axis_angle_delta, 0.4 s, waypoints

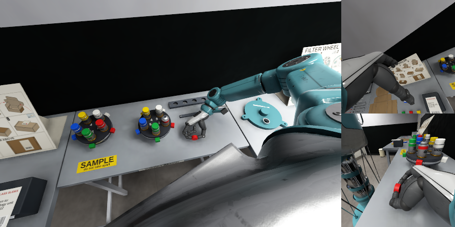R 276 -271 18, -60 34 -72, 49 87 1, 12, tips 17 28 106, 17 65 108, 6 45 62. L 446 351 528, 0 0 -100, -100 0 0, 96, tips 15 12 123, 21 -106 124, 4 -106 125. Base. Head -31 54. Camera 105 -38 589, 50 -31 -81, -52 -85 0

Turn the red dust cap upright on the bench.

right position: 0.0 -0.1 -0.7; rotation: 0.14 0.96 0.25 1.3; gripper: 0.0; thumb: 0.0 0.3 -0.2; index: 0.1 -0.6 -0.2; middle: 0.0 0.0 0.0
left position: 0.0 0.0 0.0
base: 0.0 0.0 0.0
head: 0.2 0.0
